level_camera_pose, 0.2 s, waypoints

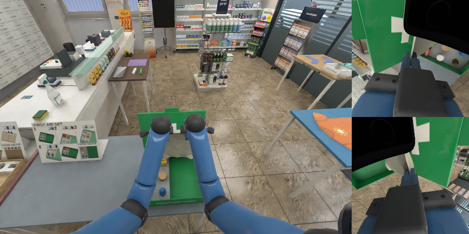R 63 572 493, -4 85 53, -5 -53 85, 4. L -63 572 484, -4 85 53, 6 53 -84, 6. Base. Camera 1727, 0 68 73, 100 0 0
R516643373496585553495447585004 L484643371496585553506553416006 B500500500

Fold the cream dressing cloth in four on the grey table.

R516643373496585553495447585005 B497538500
